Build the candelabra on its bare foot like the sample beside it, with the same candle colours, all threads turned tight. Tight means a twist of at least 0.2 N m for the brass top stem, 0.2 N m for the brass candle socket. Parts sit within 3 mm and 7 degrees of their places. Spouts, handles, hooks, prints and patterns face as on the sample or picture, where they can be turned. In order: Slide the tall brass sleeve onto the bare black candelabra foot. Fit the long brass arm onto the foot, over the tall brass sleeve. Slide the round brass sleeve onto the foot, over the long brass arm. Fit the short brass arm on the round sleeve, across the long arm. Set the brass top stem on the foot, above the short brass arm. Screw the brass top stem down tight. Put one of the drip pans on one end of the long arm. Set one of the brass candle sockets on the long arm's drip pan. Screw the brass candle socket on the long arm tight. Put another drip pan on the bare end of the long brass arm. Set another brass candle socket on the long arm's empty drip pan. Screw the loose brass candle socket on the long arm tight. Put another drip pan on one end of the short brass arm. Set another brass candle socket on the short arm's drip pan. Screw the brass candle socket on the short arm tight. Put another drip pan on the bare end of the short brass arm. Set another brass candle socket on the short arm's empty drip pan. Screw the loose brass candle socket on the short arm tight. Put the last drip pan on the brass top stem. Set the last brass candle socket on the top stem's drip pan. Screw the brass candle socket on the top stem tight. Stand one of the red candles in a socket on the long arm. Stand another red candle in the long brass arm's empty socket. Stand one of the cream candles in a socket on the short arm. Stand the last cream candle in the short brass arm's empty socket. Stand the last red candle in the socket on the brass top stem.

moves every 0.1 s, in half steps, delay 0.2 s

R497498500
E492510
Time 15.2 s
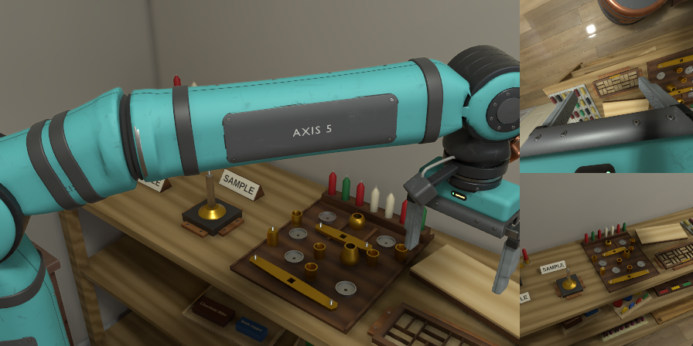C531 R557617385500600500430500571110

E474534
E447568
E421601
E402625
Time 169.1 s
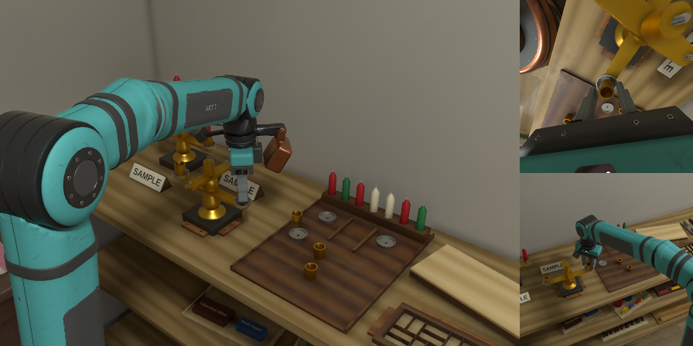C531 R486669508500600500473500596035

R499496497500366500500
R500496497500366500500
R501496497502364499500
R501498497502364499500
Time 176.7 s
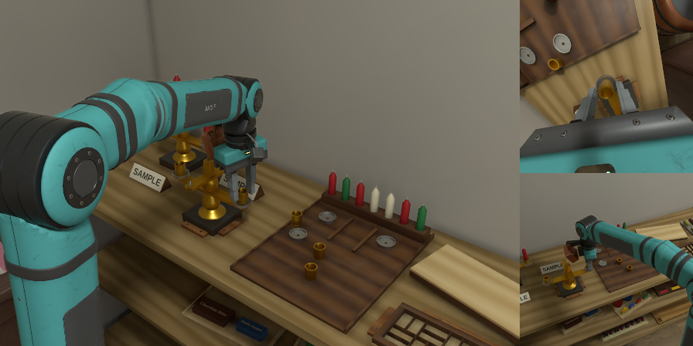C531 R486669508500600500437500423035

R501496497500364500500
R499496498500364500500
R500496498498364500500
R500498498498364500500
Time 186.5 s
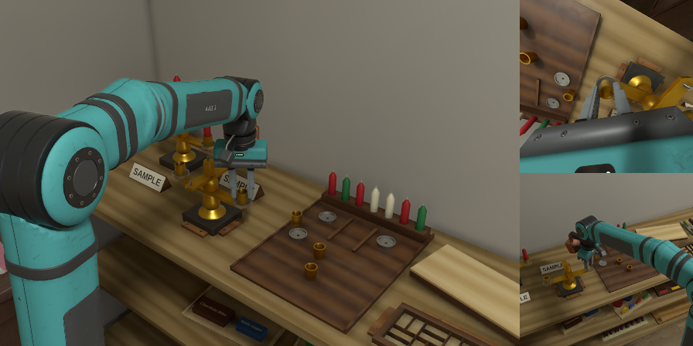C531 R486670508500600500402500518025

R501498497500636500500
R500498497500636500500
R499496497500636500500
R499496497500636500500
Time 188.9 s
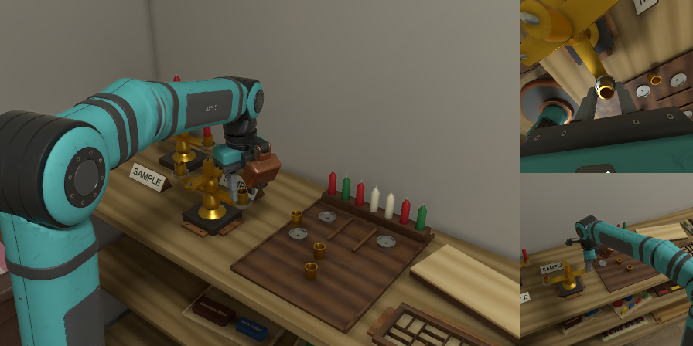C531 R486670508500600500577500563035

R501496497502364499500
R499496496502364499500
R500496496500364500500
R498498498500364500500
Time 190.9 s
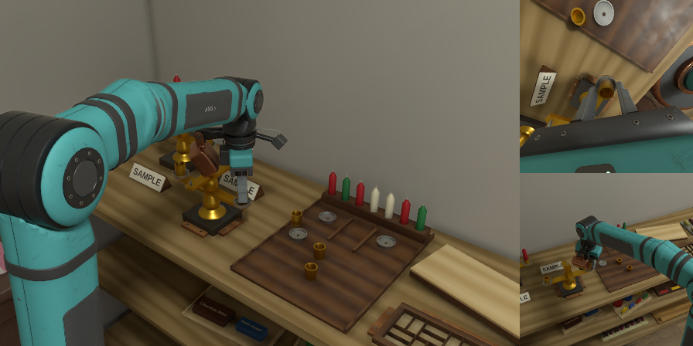C531 R486670508500600500515500401035

R499496497500410500500
hold
hold
hold
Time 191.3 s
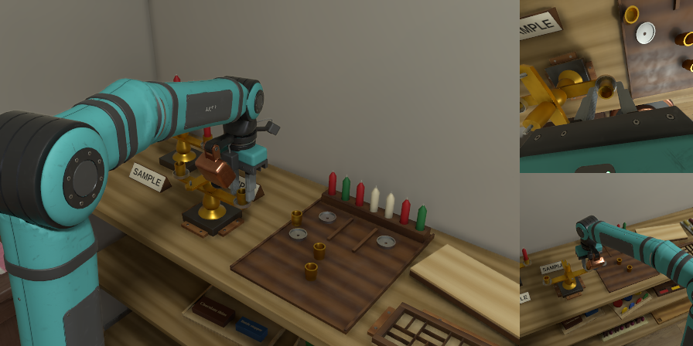C531 R486670508500600500579500439035

hold
R499498498500544500465
R499498498500588500500
R499498498500622500500
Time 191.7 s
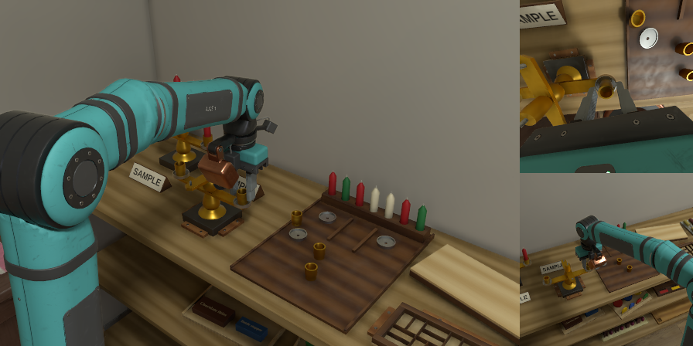C531 R486670508500600500582500443035

R501498499500630500500
R501498498500630500500
R501498498500630500500
R500498498500630500500
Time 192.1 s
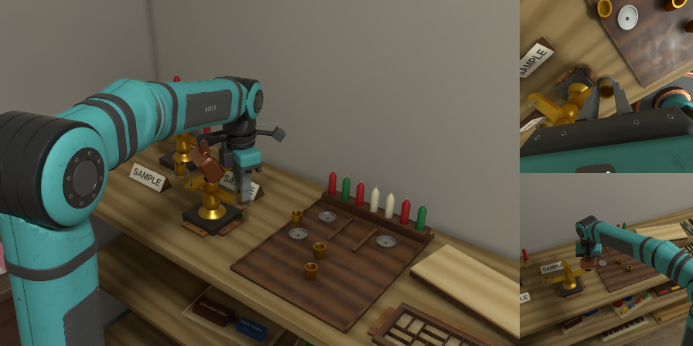C531 R486670508500600500534500406025

R500498498500630500500
R501498498500630500500
R501498497500630500500
R500498497500630500500
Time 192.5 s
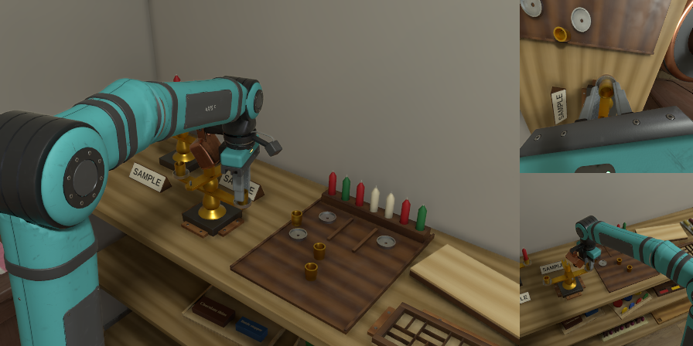C531 R486670508500600500448500415025

R500498497500630500500
R499498497500630500500
R501498496500628500500
R500498496500628500500
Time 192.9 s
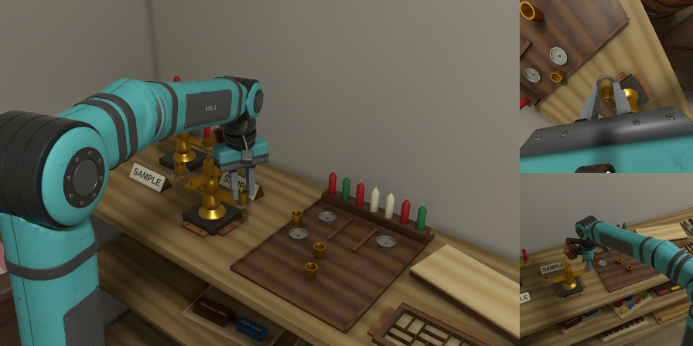C531 R486670508500600500405500468025

R500498496500630500500
R499498496500630500500
R501498497500630500500
R500498497500630500500
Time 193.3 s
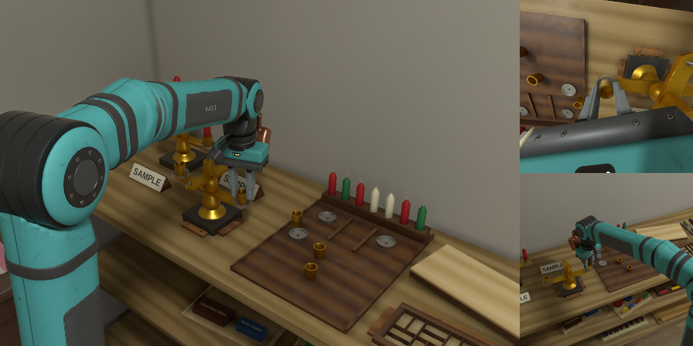C531 R486670508500600500411500545025

R500498497500630500500
R499498497500630500500
R499498497500630500500
R500498498500630500500
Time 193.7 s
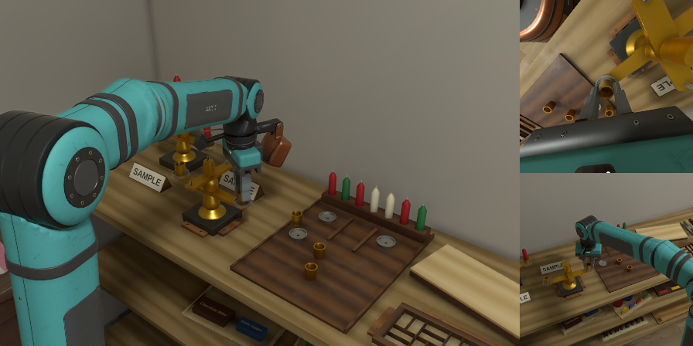C531 R486670508500600500480500598025

R500498498500622500500
R499498498500586500500
R499498498500544500500
hold
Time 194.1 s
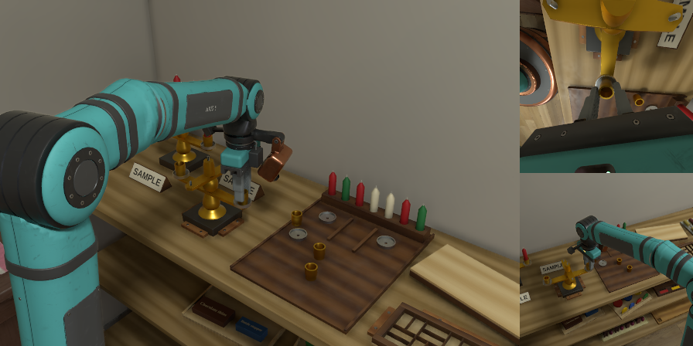C531 R486670508500600500546500589026

hold
hold
R500498497500502500529
hold
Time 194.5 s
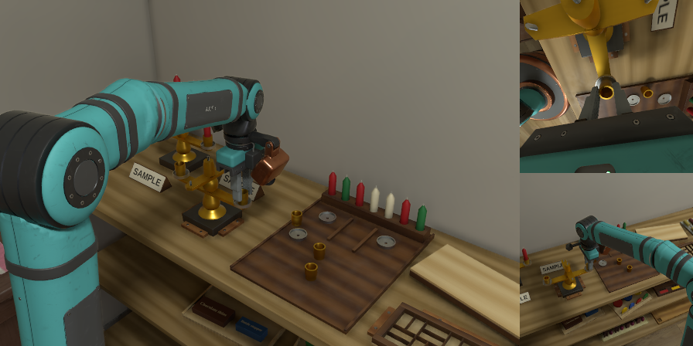C531 R486670508500600500561500579025

hold
hold
hold
hold
R500494497
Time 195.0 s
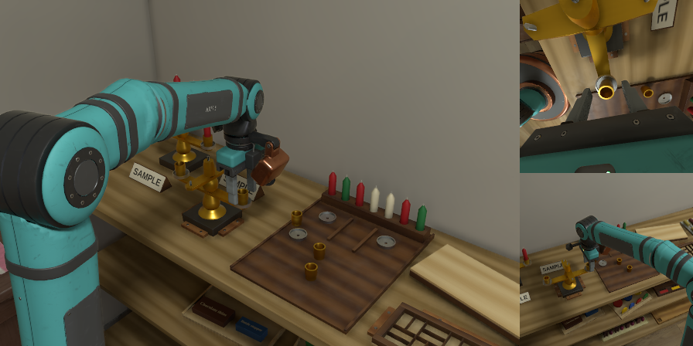C531 R486670508500600500562500578054

R503474498
R515456496
R544456491500502500500
R576478486500504500500
R594522484500504500500
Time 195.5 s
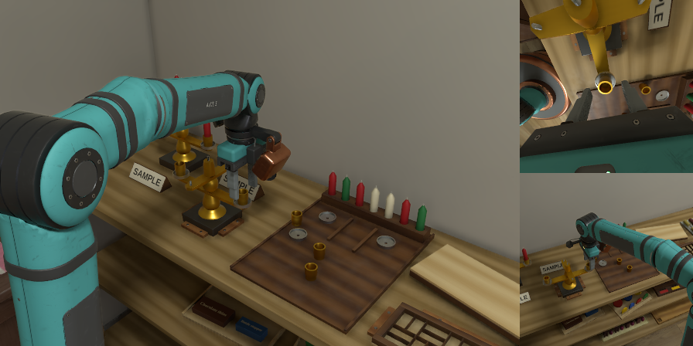C531 R487665508500600500562500578054

R598558485
R595582484500502500500
R591584485502504499500
R574570486
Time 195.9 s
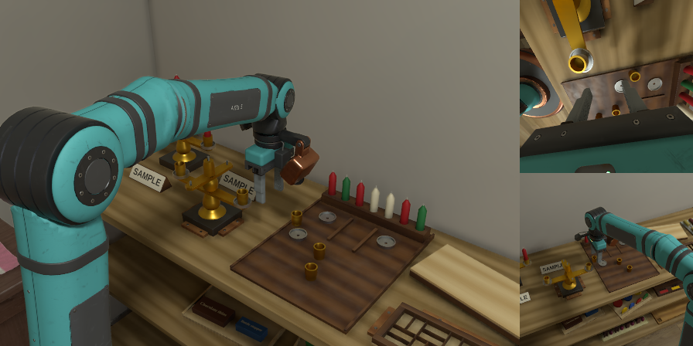C531 R503670506499600500564501577054

R555552488500502497500
R530528493
hold
hold
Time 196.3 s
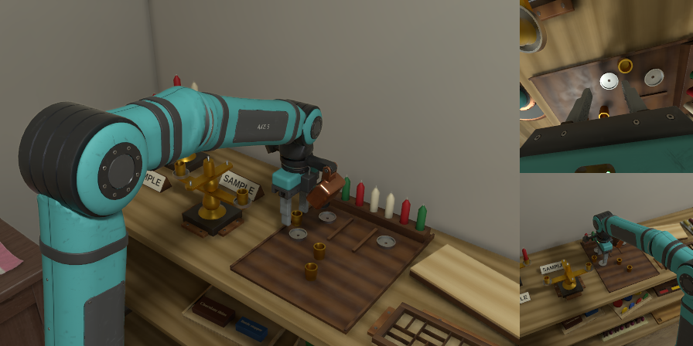C531 R516682504500600500565500576054

hold
hold
hold
R500512500
R500528500
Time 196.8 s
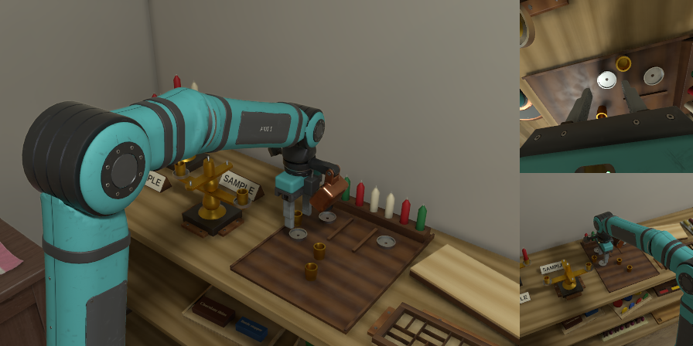C531 R517683504500600500565500576054

R500544500
R500548497
R500542497
R500532497
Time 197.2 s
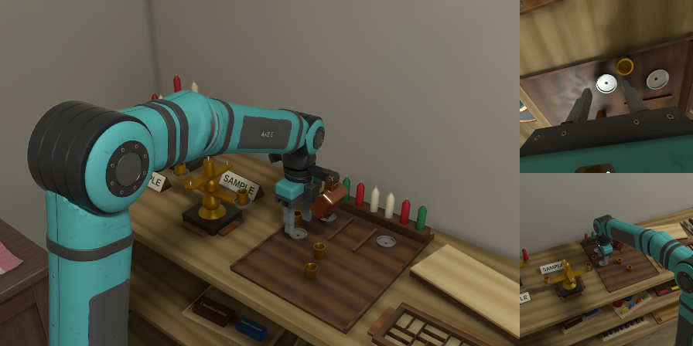C531 R517689504500600500565500576054

R499518498
hold
hold
hold
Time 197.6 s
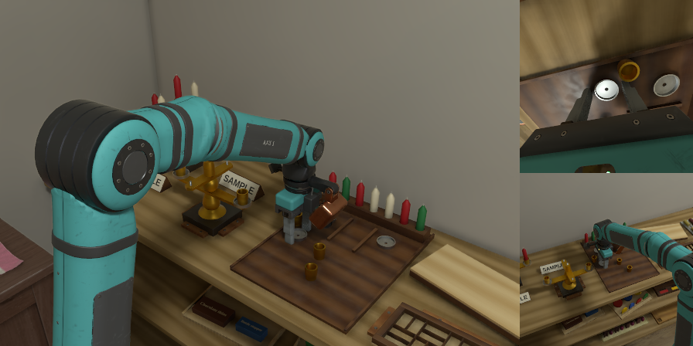C531 R517694504500600500565500576054

R499496498500500500460
R499498498500500500460
R500498497500500500460
R500498497500500500490
R502498499500500500490
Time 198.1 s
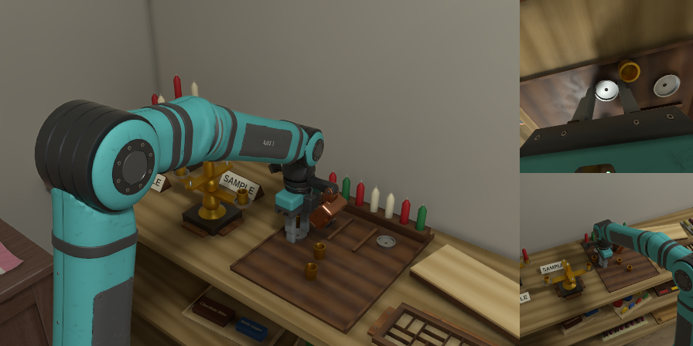C531 R517694504500600500565500576040

R500498500500500500490
hold
R499498498
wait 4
R499474498
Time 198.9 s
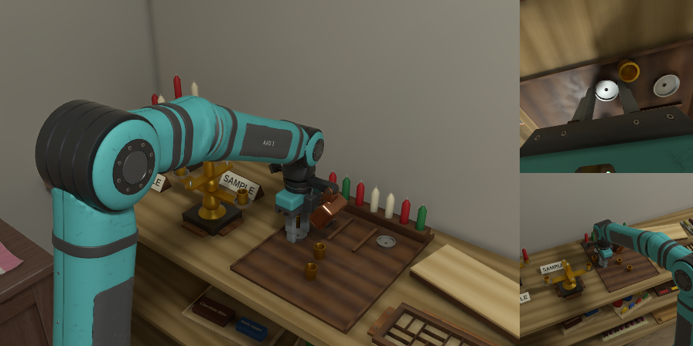C531 R517694504500600500565500576040

R496448498
R482414500500494500500
R463398503500488500500
R437392509500480500500
R419398511500474500500
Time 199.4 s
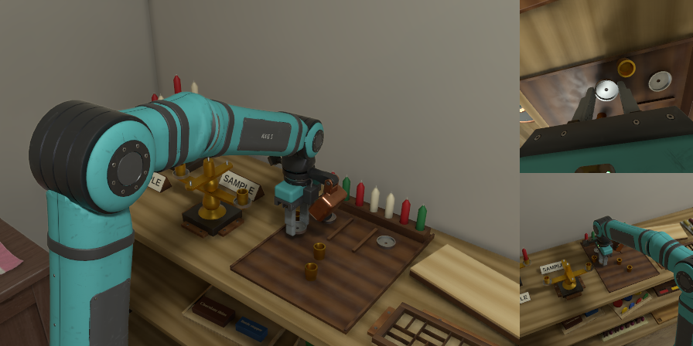C531 R516687504500600500564500577040

R405406514500468500500
R400412513501466502500
R392424515501464502500
R385434515501464502500
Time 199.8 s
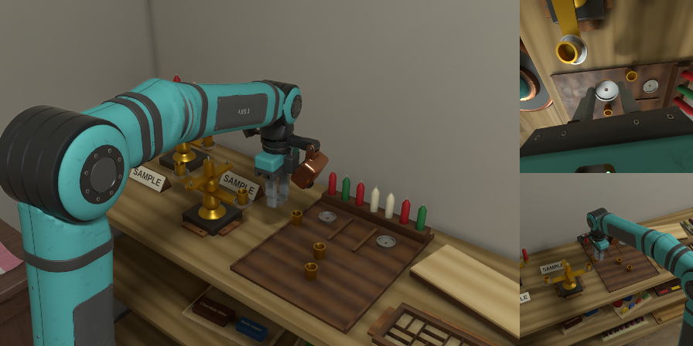C531 R501668506501600500550500587040

R380446517500462500500
R378452517500460500500
R375464517501458502500
R376476517501460502500
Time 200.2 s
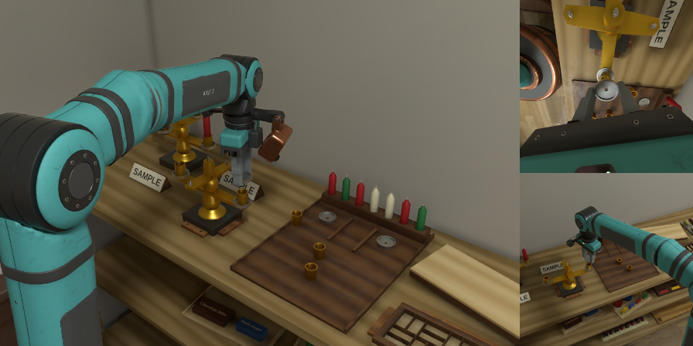C531 R483657509501600500532500595040

R395488513500466502500
R421496511500474502500
R456504506
R482506501500494502500
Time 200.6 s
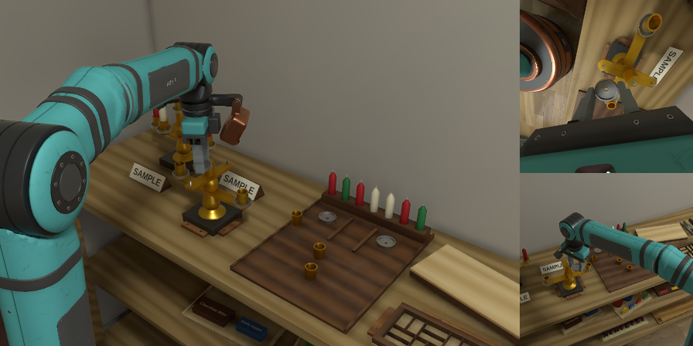C531 R462653512501600500508500600040

R496504498
hold
hold
R500514498
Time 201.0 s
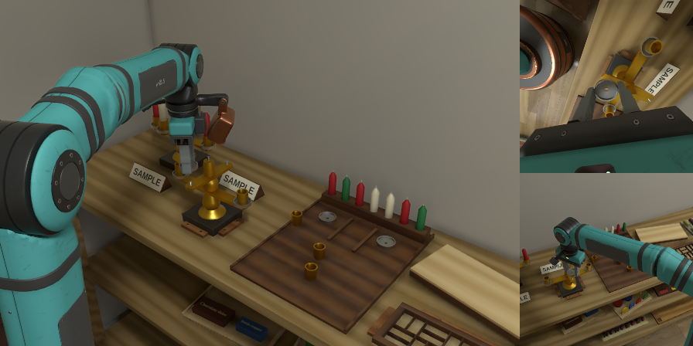C531 R456654513500600500502500600040

R502532496
R502542496
R502538496
R500528498
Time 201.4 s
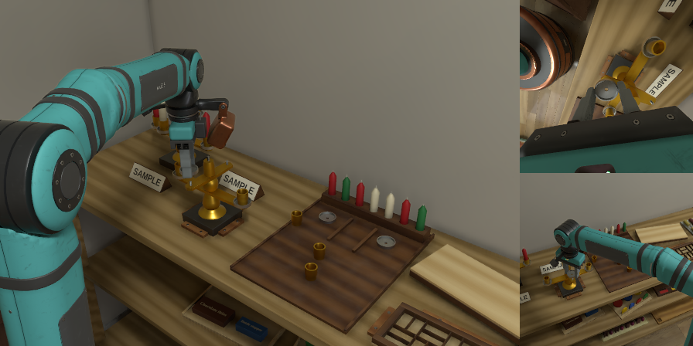C531 R456657513500600500502500600040

R500522498
R500518496
R500514496
R500508498
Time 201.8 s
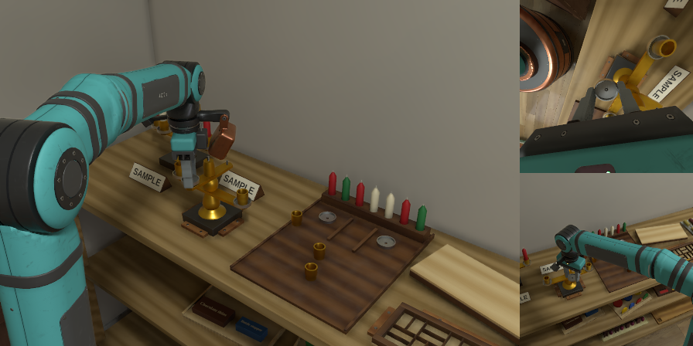C531 R457663513500600500502500600040

hold
hold
hold
R500498496500500500510
hold
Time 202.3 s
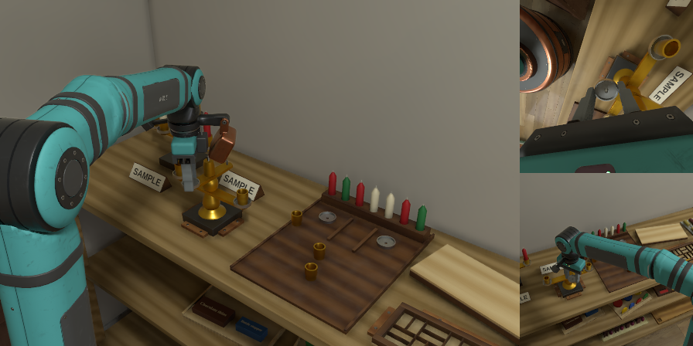C531 R457665513500600500502500600040

hold
R500498498
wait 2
R502486496
R504466494500498500500
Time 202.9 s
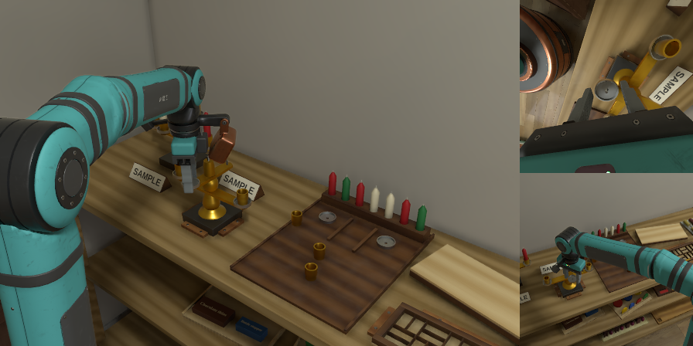C531 R457665513500600500502500600050

R522454482500490500500
R551456463502478500500
R578476444500468500500
R594500431500462500500
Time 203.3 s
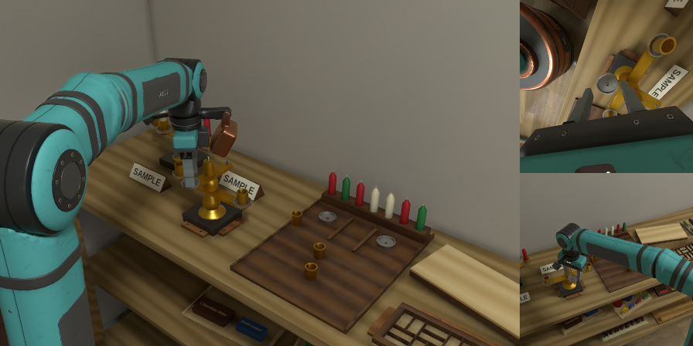C531 R459660512500600500499500600050

R599518428500458500500
R602526428500458500500
R601530428500458498500
R600534429501458498500
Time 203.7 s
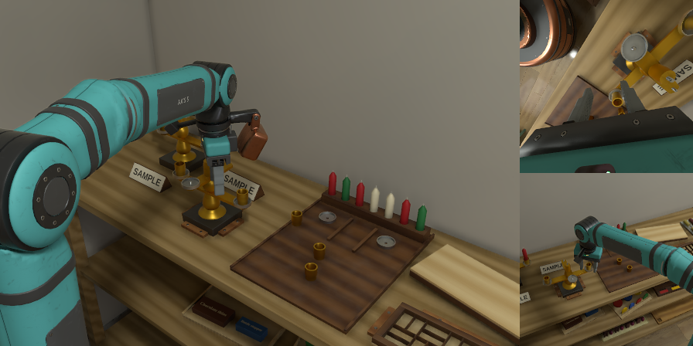C531 R475660500499600500476500597050

R598538429501458498500
R597540431499460497500
R598542431499460497500
R596544431498460499500
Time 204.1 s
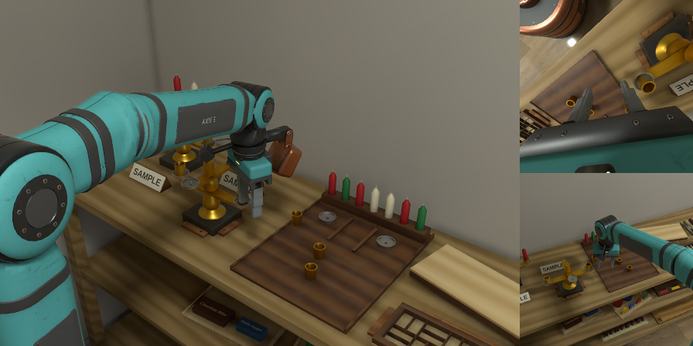C531 R495667487499600500449499586050

R595544431500460500500
R595542432500460500500
R584536438500464497500
R568528452500472497500
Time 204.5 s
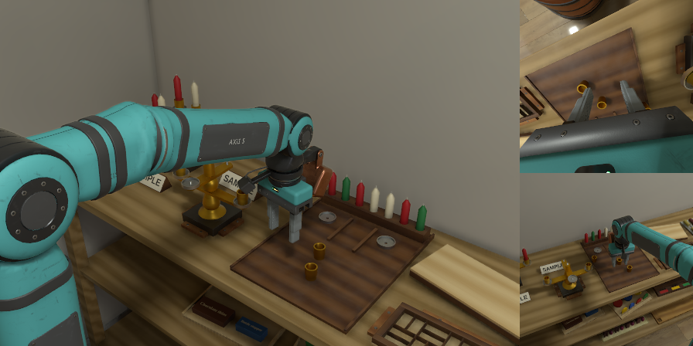C531 R510674477499600500432499573050

R543518467499482499500
hold
R506502495
hold
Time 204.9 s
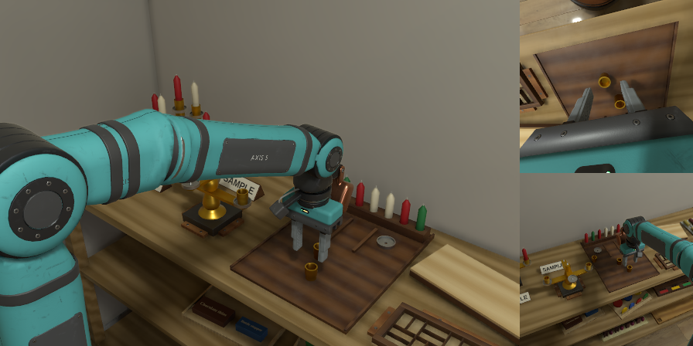C531 R521679468499600500421499561050

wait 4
R497498500
hold
hold
hold
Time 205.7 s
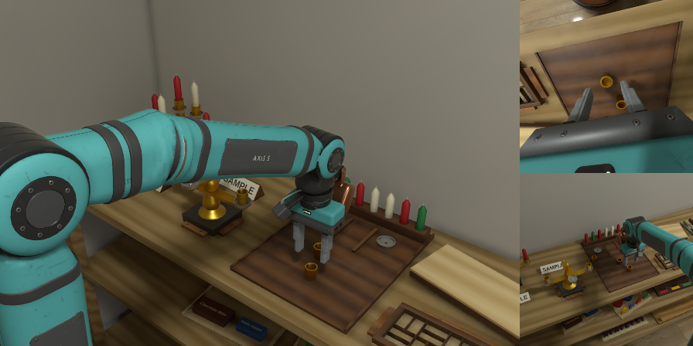C531 R521680468500600500421500561050

R500512500502500499488
R499528498
R499542498
R499544498
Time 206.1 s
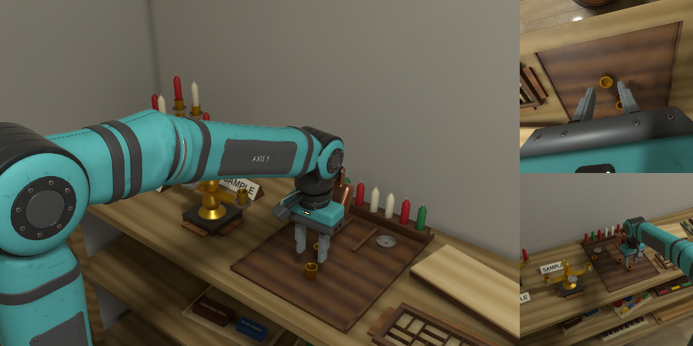C531 R521681469500600500421500561038

R500538500
R499530498
R499516498
hold
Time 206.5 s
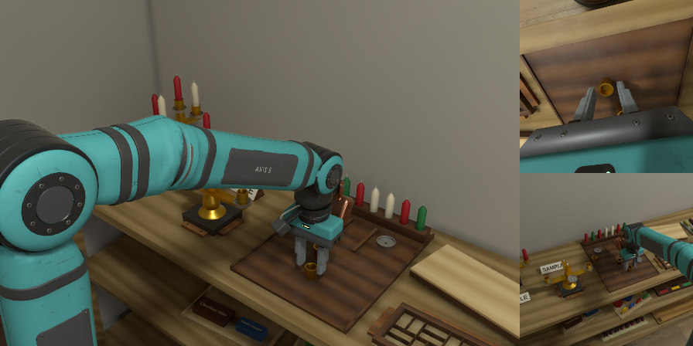C531 R521689469500600500421500561038

hold
hold
R499498498500500500462
hold
hold
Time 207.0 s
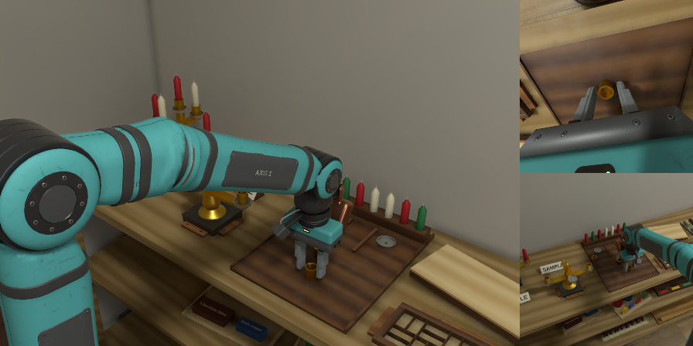C531 R521690468500600500421500561038

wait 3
R491476505500494500500
R481456512500488500500
R457442530500476500500
R437442543500466500500
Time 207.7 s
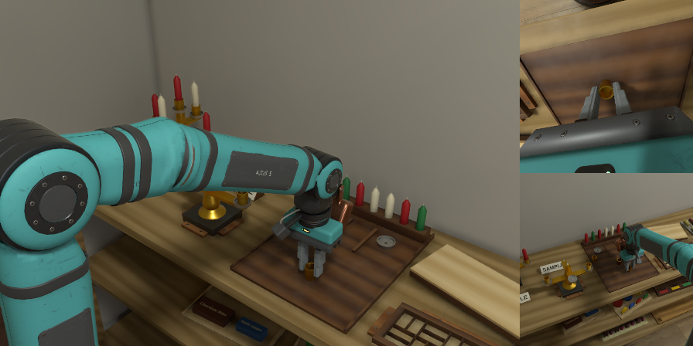C531 R520689469500600500420500559025

R420448553500458500500
R417450556500454500500
R416452555501454502500
R417454556501454502500
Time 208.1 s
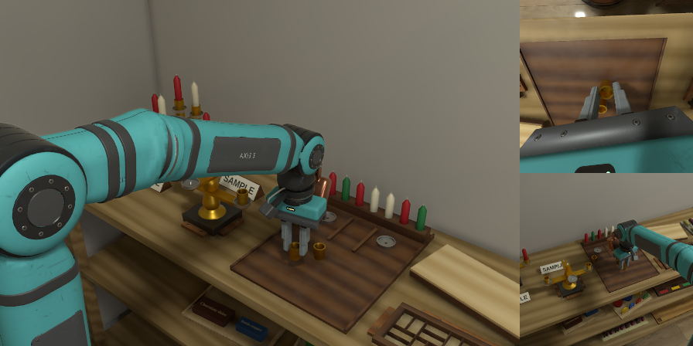C531 R512680475501600500411501545025

R415454556501454502500
R415452557500454502500
R415452556500454502500
R418452557502454502500
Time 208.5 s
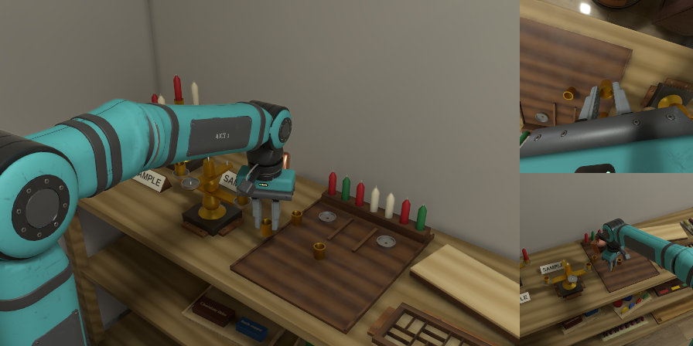C531 R497672485500600500402501518025

R416454557502454500500
R418454557502454500500
R416454555500452500500
R417452556500452502500
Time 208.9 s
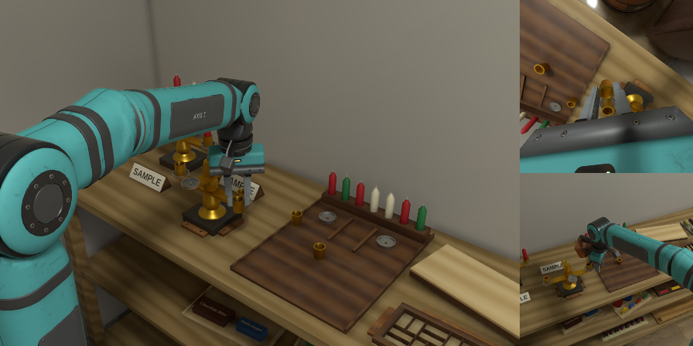C531 R482664496500600500401500489025

R416454555500454502500
R421454553501456503500
R431460547502462501500
R444468537502468501500
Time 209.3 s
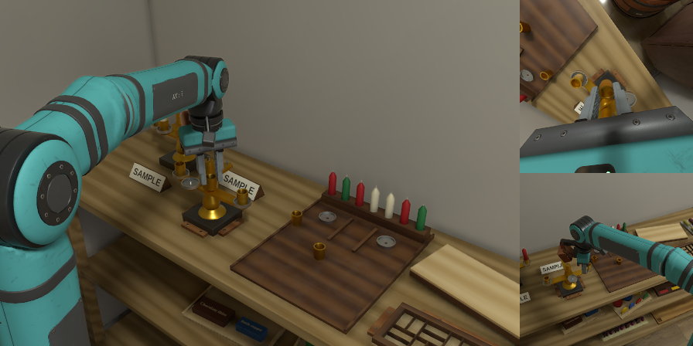C531 R467656506500600500408500461025

R465482521
R485494509499492502500
hold
hold
